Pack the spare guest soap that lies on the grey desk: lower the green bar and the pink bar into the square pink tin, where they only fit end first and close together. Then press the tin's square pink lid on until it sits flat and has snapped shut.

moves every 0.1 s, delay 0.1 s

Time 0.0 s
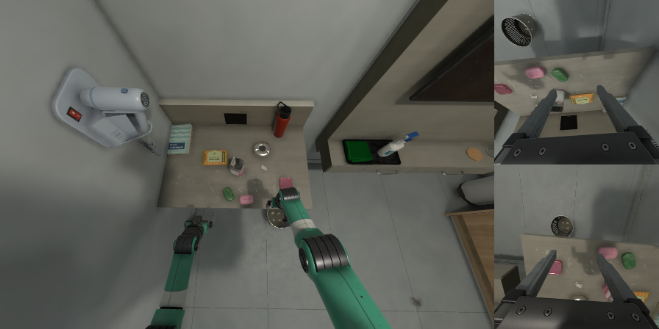C569 R535713279500600500400500501080e542607238 L450712270500588548400500501080e450629187

hold
L491502499499494500500
L476504497497486499500
L457507493496474499500
L441508488495464499494
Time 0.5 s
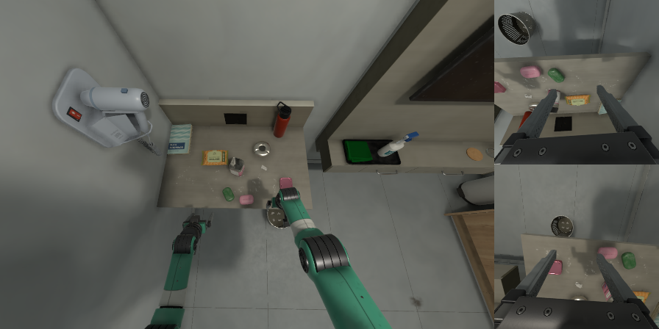C569 R535713279500600500400500501080e542607238 L444714270495589545401501487080e450629188

L430508483496456500500
L423506479498451500500
L426505476499451500500
L433503475499455500500
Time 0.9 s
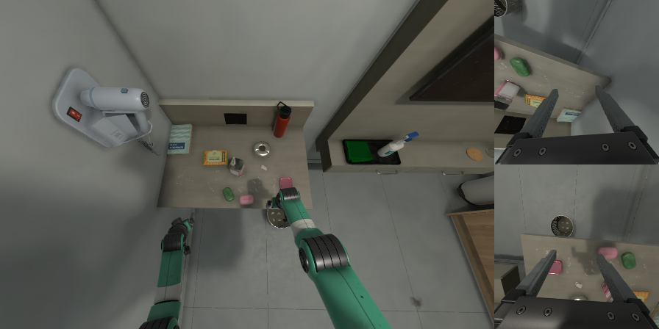C569 R535713279500600500400500501080e542607238 L420716263475591534421501439074e448628191

L445502477499462501500
L456501479499469501500
L470500485500479501500
L484499491500488501500
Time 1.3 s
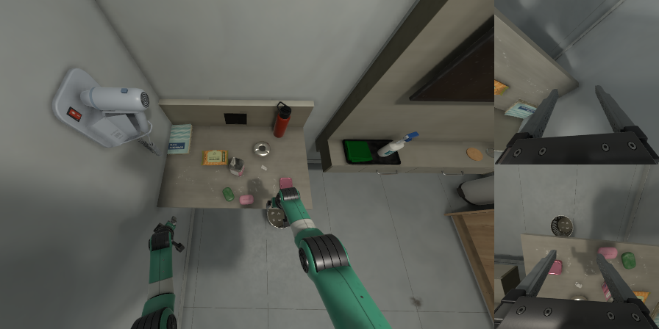C569 R535713279500600500400500501080e542607238 L404717256464591522449501414074e446628195

hold
hold
hold
B500500499
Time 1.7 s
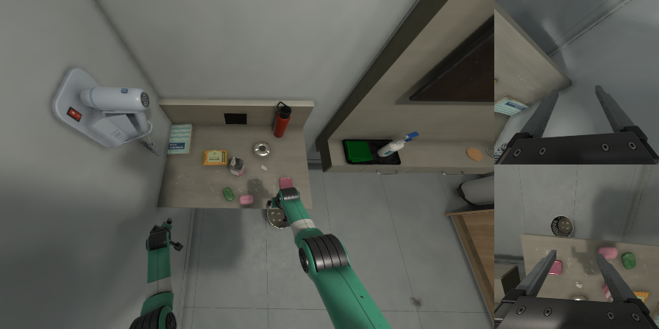C569 R535713279500600500400500501080e542607238 L403716255463591520453500412074e446628195

B500498492
B500496480
B500493465
B500490451
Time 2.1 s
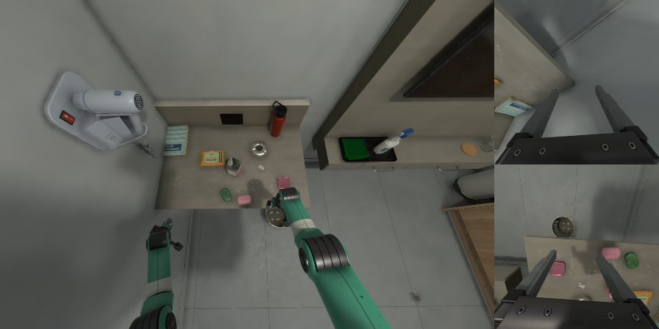C569 R538714279500600500400500504080e543608238 L405717259463591521450500413074e446629198

B501488440
B501486431
B502485425
B502484422
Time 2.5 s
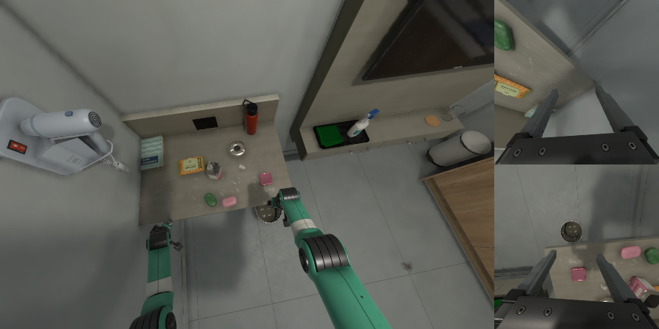C569 R538715275500600500400500504080e541609235 L405718256463590521450500414074e445629193

B502485421
B502485423
B502486428
B502487436
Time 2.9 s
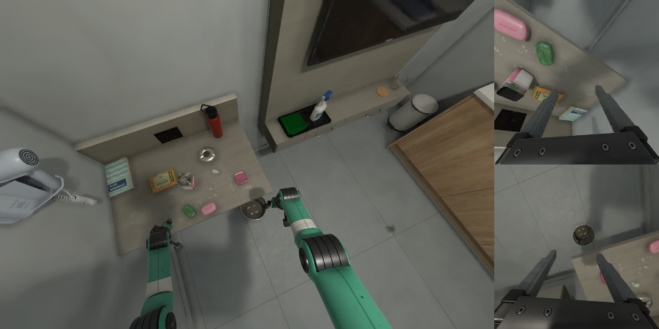C569 R538711279500600500400500504080e541605239 L405714260463591521450500414074e445626197

B501489446
B501491458
B501494471
B501497485
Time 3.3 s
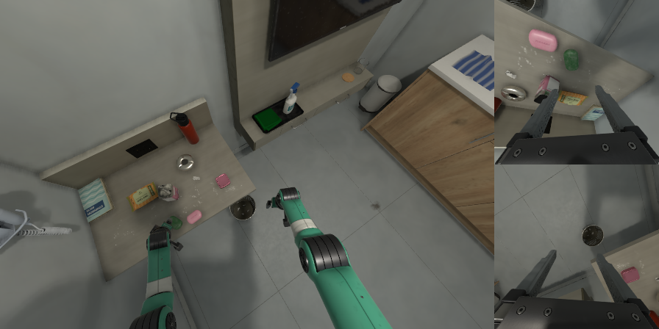C569 R535713278500600500400500503080e540606237 L402716258463591521450500413074e444627197

hold
hold
hold
hold
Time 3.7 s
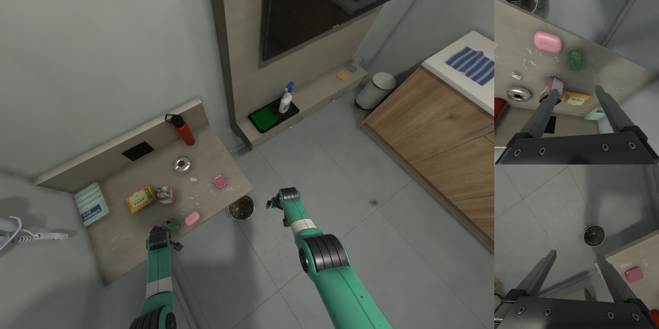C569 R533715279500600500400500502080e539608238 L400718257463591521452500412074e443629197

hold
R500502500 L500502500
R500507500e500507500 L500507500e500507500
R500515500e500515500 L500515500e500515500
R500523500e500522500 L500523500e500522501
R500530500e500527499 L500529500e499526502
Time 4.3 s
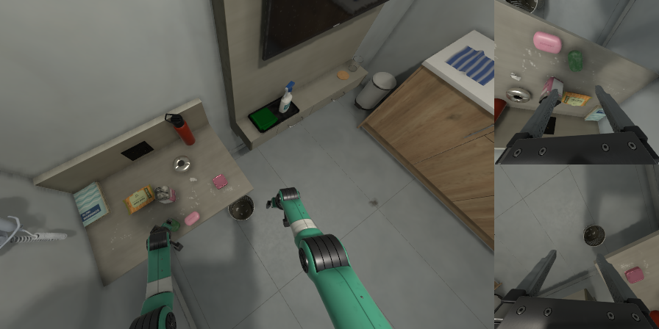C569 R534714279500600500400500501080e540609237 L401717256463591520452500412074e444629196

R500534501e500530498 L500533500e499528503
R500534501e500531498 L500533500e499528503
R500533501e500530498 L500532500e499528502
R500531501e500529499 L500530500e500529501
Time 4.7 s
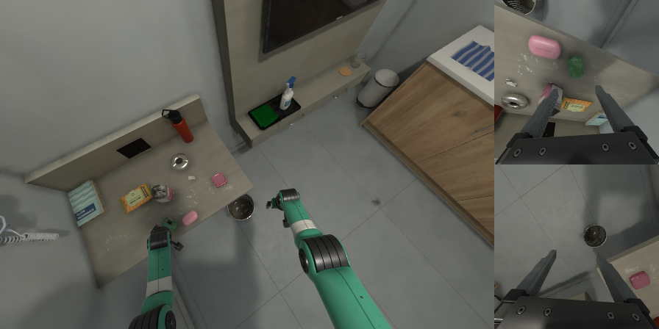C569 R538717278500600501400500502080e543611237 L405720255463591520452500412074e447631196

R500531502e500529500 L500529500e500529500
R500531502e500529500 L500530500e500529500
R500531502e500529500 L500529500e500529500
R499531502e500529500 L500529500e500529500
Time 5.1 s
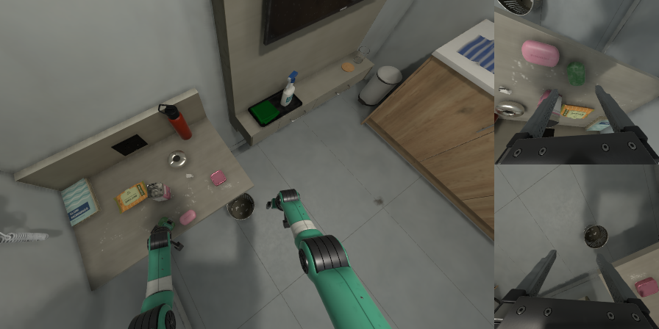C569 R535719274500600501400500501080e541612233 L402722252463591520452500412074e444632193

R499531501e500529500 L500529500e500529500
R499529501e500529500 L500529499e500529499
R500526501e500527501 L500525500e501529497
R500519502e500522502 L500518500e502525496
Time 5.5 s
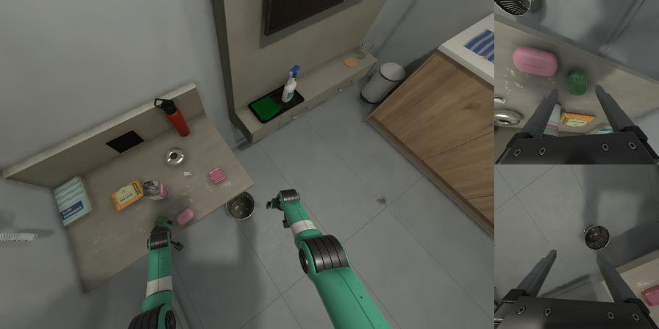C568 R534717280500600501400500502080e540611239 L401720258463591520452500412074e444631198

R500511501
L500504500
hold
L500501500
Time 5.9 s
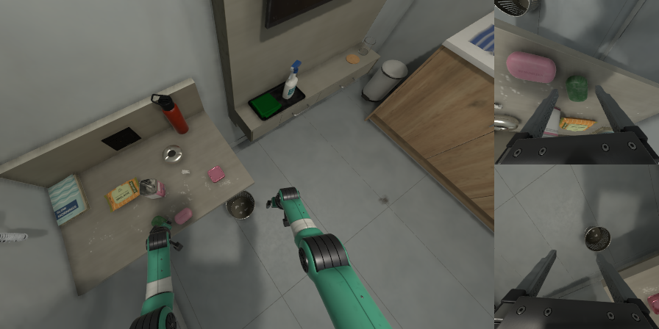C569 R537713277500600500400500502080e542607235 L404716254463591521452500412074e446628194

hold
hold
L499508501
L497516502
L495522503
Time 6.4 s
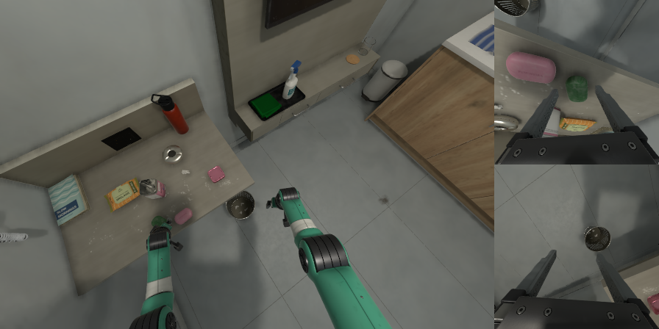C569 R537713276500600500400500502080e542607235 L404717254463591521452500412074e446628194

L495522502500499500500
L496518502
L498513501
hold
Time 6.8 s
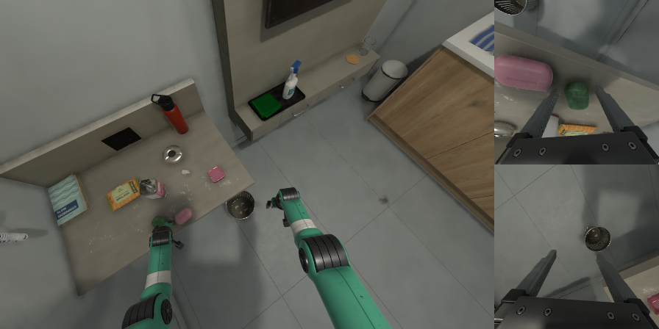C569 R537713276500600500400500502080e542607235 L402724255463590520452500412074e442626203

R500500500 L500503500
hold
L500501500500500500466
hold
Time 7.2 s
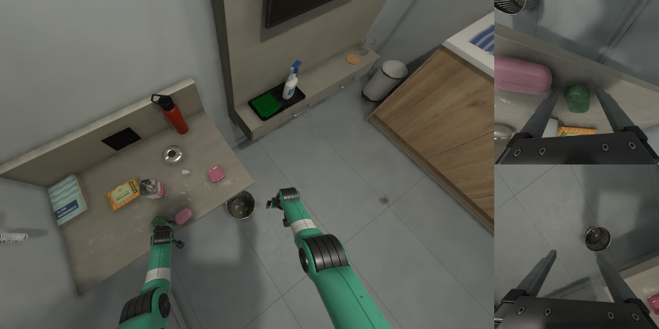C569 R537713276500600500400500502080e542607235 L402725255463590520452500412074e442625204

hold
hold
hold
hold
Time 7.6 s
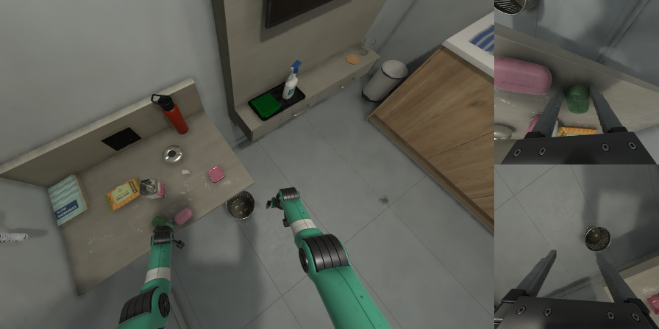C569 R537713276500600500400500502080e542607235 L402726255463590520452500412052e442625204

hold
hold
L500500500500500500510
L500500500500500500509
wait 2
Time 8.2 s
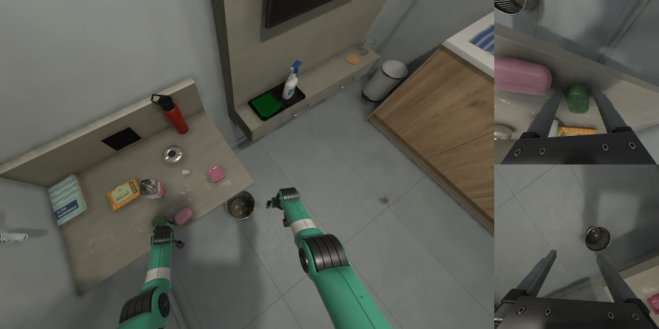C569 R537713276500600500400500502080e542607235 L402726255463590520452500412061e442625204

hold
L499501501499499500500
L498501502
hold
hold
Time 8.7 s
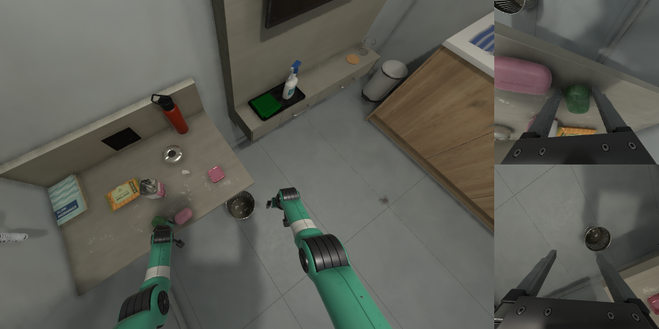C569 R537713277500600500400500502080e542607235 L401726256462591519453499412061e441625206

hold
L500500500500500500480
hold
hold
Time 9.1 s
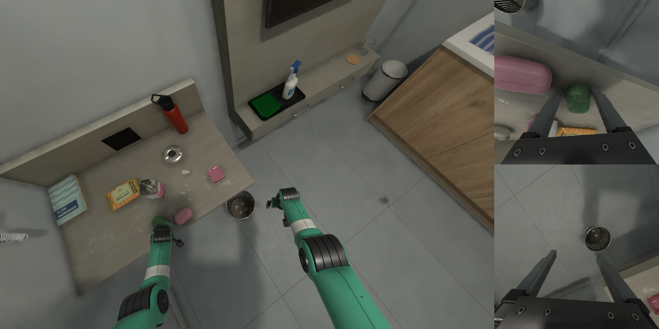C569 R537713276500600500400500502080e542607235 L401726256462591519453499412056e441625206

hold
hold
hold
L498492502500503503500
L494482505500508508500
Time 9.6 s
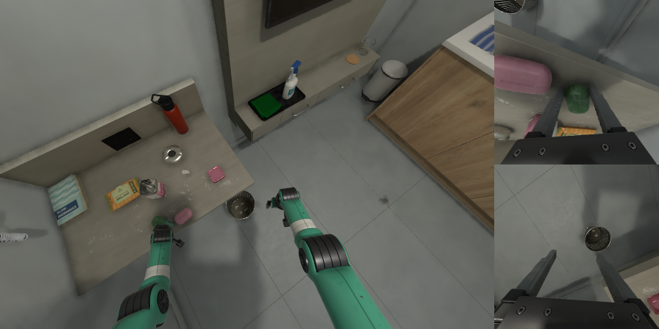C569 R537713276500600500400500502080e542607235 L401726256462590519453499412052e441625206

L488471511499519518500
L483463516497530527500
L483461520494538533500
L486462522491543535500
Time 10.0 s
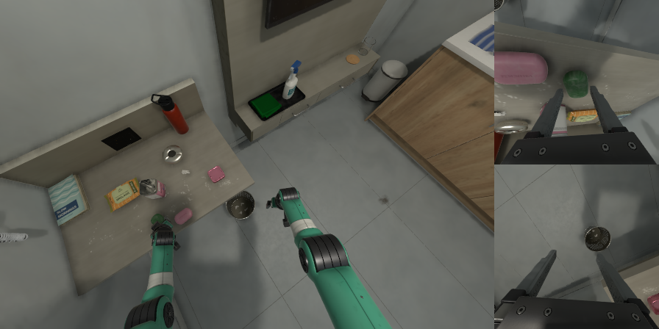C569 R537713276500600500400500502080e542607235 L397715261448580530432482429054e446627197

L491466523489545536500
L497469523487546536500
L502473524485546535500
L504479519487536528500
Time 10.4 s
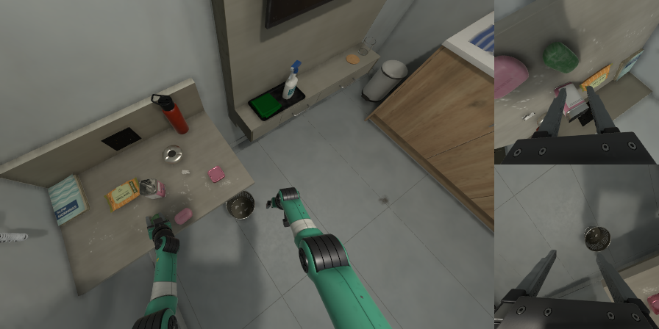C569 R537713276500600500400500502080e542607235 L395704268440562551421443476041e448628192

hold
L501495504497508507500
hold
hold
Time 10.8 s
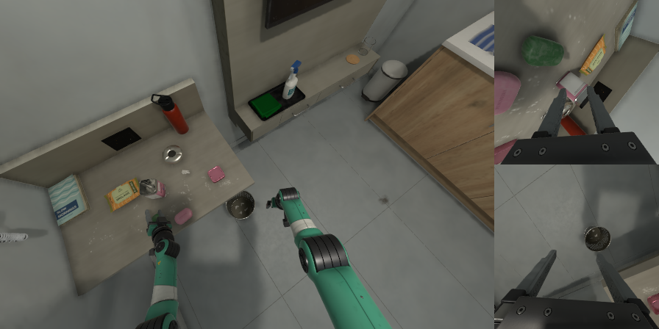C569 R537713276500600500400500502080e542607235 L395701271441557558428431494041e448628190

hold
L496503494503492494500
L492506488505483486500
L492510482509472477500
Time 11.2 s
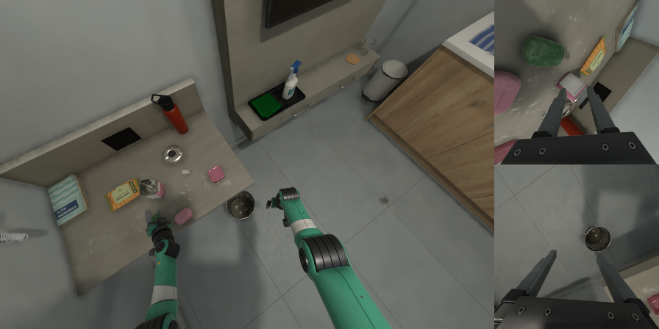C569 R537713276500600500400500502080e542607235 L394702270440558555425435487041e448628190

L496513478511465470533
L503516475512460465500
L510518474511459462500
L517521477508461463500
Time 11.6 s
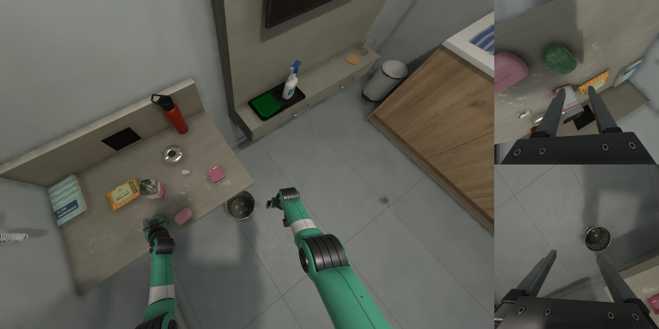C569 R537713276500600500400500502080e542607235 L394706263443572540420464452052e448628190

L520523481505466466500
L518523488503474473500
L514521492501481480500
L509515496500489489500
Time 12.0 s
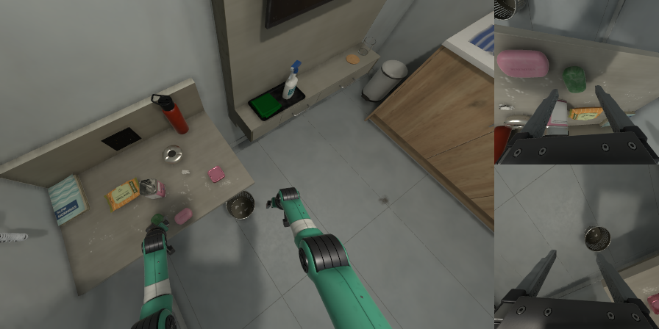C569 R537713276500600500400500502080e542607235 L400714257462589526439497421074e446628193

L505510498500495494500
hold
hold
hold
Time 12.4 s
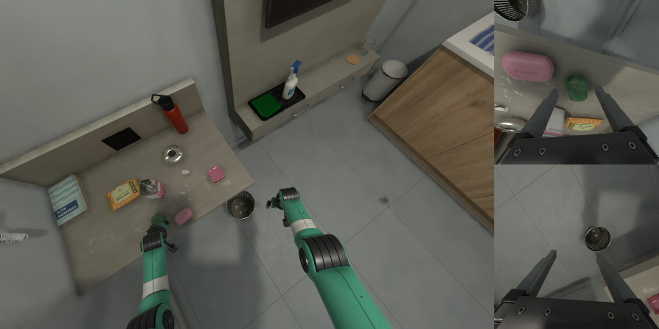C569 R537713276500600500400500502080e542607235 L401716256466591525442500418074e445627195

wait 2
L499507501
L497515502500499501500
L496521503
L496522503
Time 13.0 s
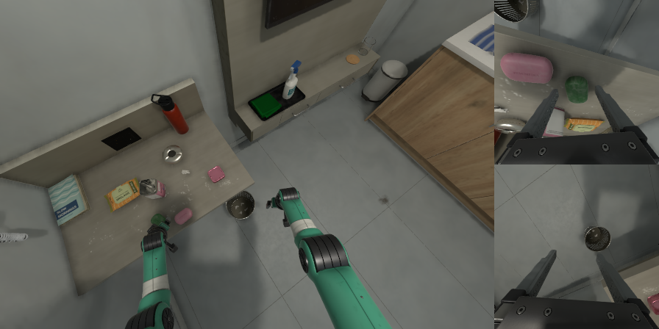C569 R537713276500600500400500502080e542607235 L401719256466591524442500418074e444627197

L497518502500499500500
L498513501
L499507501
hold
